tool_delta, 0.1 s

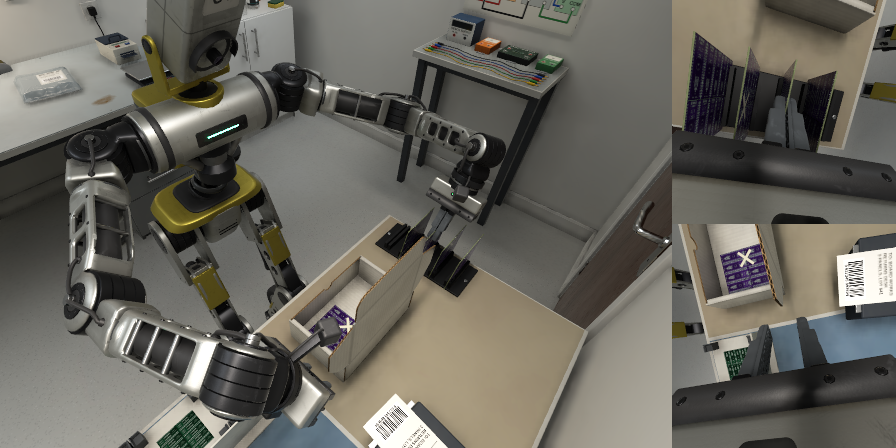R -20 552 218, 31 88 35, 75 0 -67, 30. L 238 611 570, -33 91 -25, -75 -9 66, 1. Base. Camera 707, 2 72 70, 100 -3 0

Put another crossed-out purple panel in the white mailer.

R500500500 L504500491500500500499 B500500500
